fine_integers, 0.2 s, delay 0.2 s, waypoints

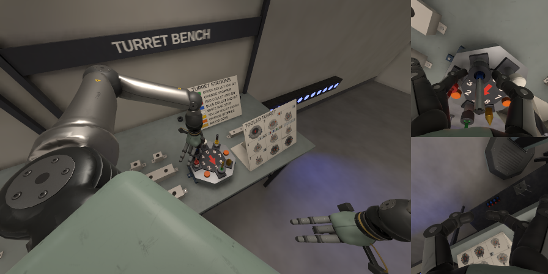R 372 -263 202, -3 5 -100, -51 86 6, 18, tips 0 -19 129, 23 102 129, 0 18 131, -23 102 129. L 455 318 124, -1 1 -100, 100 0 -1, 46, tips 0 33 145, 23 -103 129, 0 -31 147, -23 -100 132. Base. Head 32 50. Camera 120 42 751, 54 34 -77, 54 -84 0
37175,-26338,20207,8273,-30145,-930,1848,0,-1868,12866,2303,10229,12921,0,1750,13075,-2303,10246,12908,45468,31791,12430,-22035,-22144,25,4581,0,3283,14504,2303,-10279,12905,0,-3068,14651,-2303,-9950,13196,0,0,0,5664,8725

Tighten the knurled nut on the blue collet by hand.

37163,-26336,20213,8431,-30179,-773,1916,0,-1913,12873,2303,10229,12913,0,1836,13072,-2303,10255,12899,45431,31839,12406,-22167,-21995,127,3571,0,2783,14504,2303,-10248,12927,0,-2568,14651,-2303,-10340,12822,-44,32,13,5523,8725
